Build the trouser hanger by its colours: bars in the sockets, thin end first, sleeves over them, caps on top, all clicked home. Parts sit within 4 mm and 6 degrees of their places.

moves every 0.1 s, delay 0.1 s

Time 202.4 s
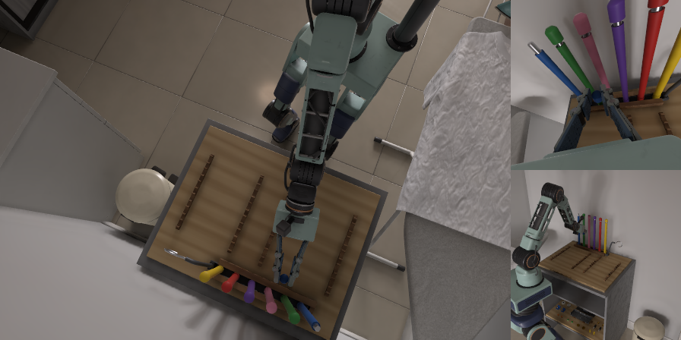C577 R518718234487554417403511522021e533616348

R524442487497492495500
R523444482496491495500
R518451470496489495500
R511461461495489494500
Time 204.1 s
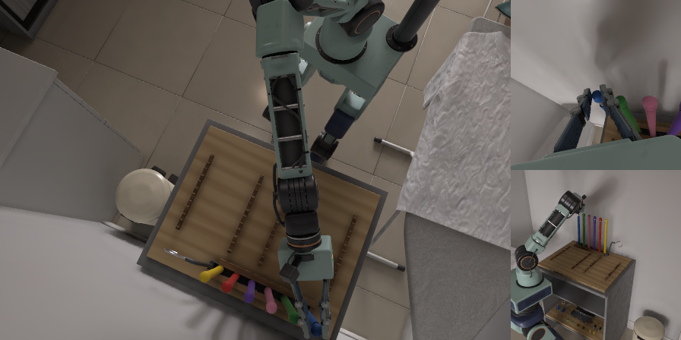C577 R529686213516546413403525495021e509625356

R501504499
R502503499
R503502499
R504502499500500501500
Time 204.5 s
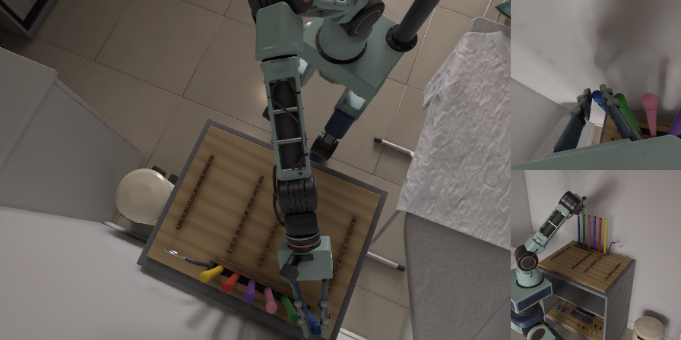C577 R529688212516546413403525495021e509626355

R504502498503500507500
R506502498506500514500
R506500498507500517500
R504500499507500516500
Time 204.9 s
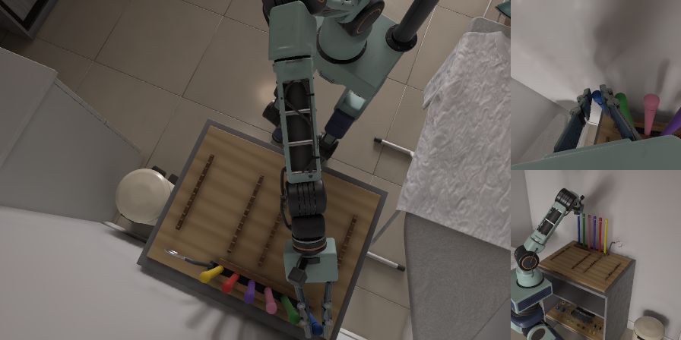C577 R531689212511551415401515496021e517621353

R501499499504500509500
hold
R500499500500500501500
hold
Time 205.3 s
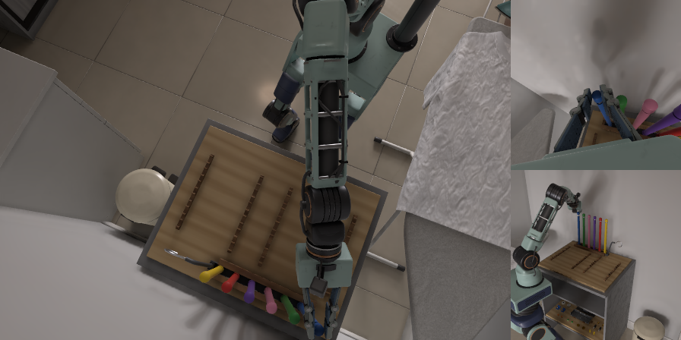C577 R531689212503557418400500497021e527618350

hold
R499505500
R499509500
R500511500
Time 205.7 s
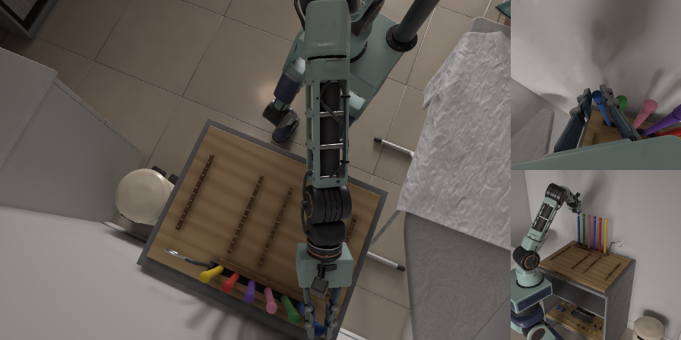C577 R531689212503557418400500497021e528617350

R500511501
R500512500
R500512500
R500508500
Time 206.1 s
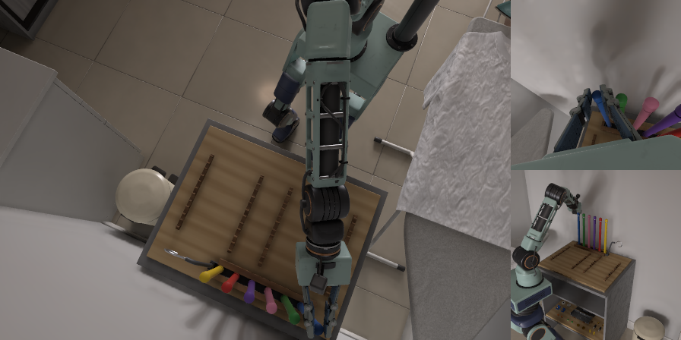C577 R531691212503555417400499497021e528617350

R500503500
R499500499
R499499499
R500498500
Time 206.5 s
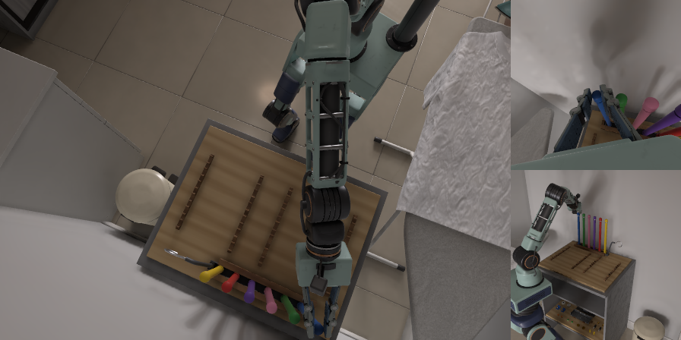C577 R531691212503557418400500497021e528618350

hold
hold
R500498500500500500512
hold
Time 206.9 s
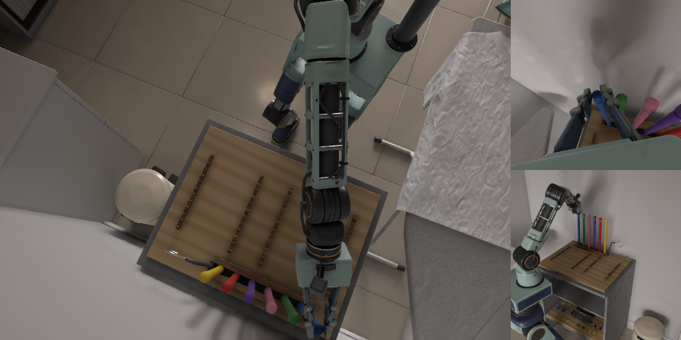C577 R531690212503557418400500497021e528618350

R500499500
hold
R500501501
R500499508
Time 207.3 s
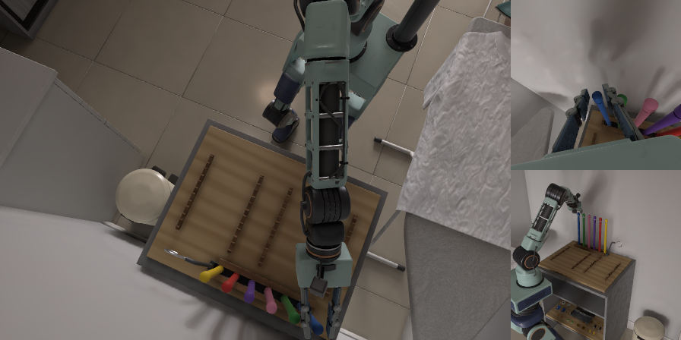C577 R531690212503557418400500497033e528618350

R500496517
R501493529
R505492540500500500537
R513490549
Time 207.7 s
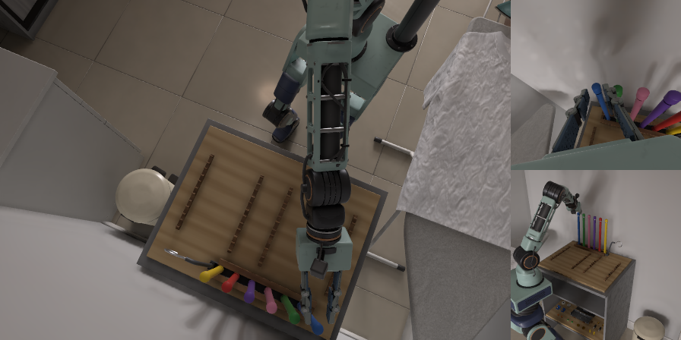C577 R532688221502557418400500497033e528613356

R520490553
R520493546
R516495535
R514496529
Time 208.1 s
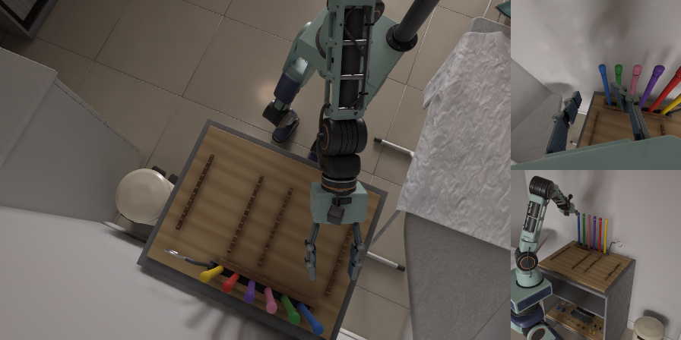C577 R539685242502557418400499497070e536604375

R513496528
R512496525
R510497521
R508498517
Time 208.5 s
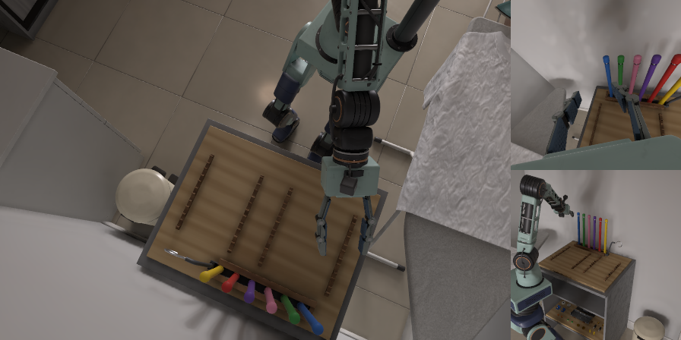C577 R544684254502558418400499497070e542600386

R504498509
hold
R500500500
R500500500
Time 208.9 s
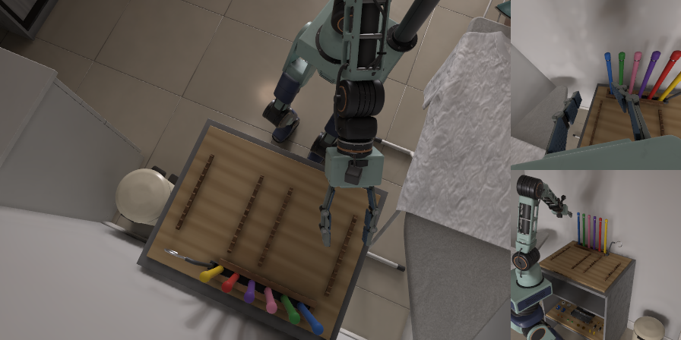C577 R546683257502558419400499497070e543600391

hold
hold
hold
hold
